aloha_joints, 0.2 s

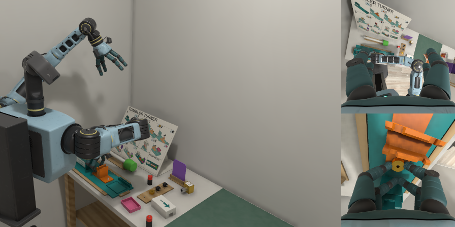R joints 87 17 -111 97 86 -60 -98, 413 19 818, 0 16 -99, -100 2 0, 19, tips 19 -18 130, 19 17 130, -19 5 126, -19 -6 126. L joints 127 0 -61 54 -82 104 -25, 455 -67 1367, 35 -36 -87, -7 -93 36, 112, tips 19 66 131, 19 -66 131, -19 -66 131, -19 66 131. Torso joints 684. Base. Camera -724 -929 1697, 85 39 -35, 44 -90 7
[2.225, 0.003, -1.072, 0.943, -1.438, 1.814, -0.430, 1.00, 0.019, 0.066, 0.131, 0.019, -0.066, 0.131, -0.019, -0.066, 0.131, -0.019, 0.066, 0.131, 1.517, 0.298, -1.931, 1.687, 1.495, -1.044, -1.713, 0.17, 0.019, -0.018, 0.130, 0.019, 0.017, 0.130, -0.019, 0.005, 0.126, -0.019, -0.006, 0.126, 0.684, 0.000, 0.000, 0.000]

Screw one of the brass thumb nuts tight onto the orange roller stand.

[2.224, 0.003, -1.072, 0.944, -1.438, 1.814, -0.429, 1.00, 0.019, 0.066, 0.131, 0.019, -0.066, 0.131, -0.019, -0.066, 0.131, -0.019, 0.066, 0.131, 1.518, 0.299, -1.930, 1.689, 1.489, -1.044, -1.675, 0.04, 0.019, 0.000, 0.123, 0.020, -0.013, 0.113, -0.019, -0.008, 0.118, -0.019, 0.008, 0.118, 0.684, 0.000, 0.000, 0.000]
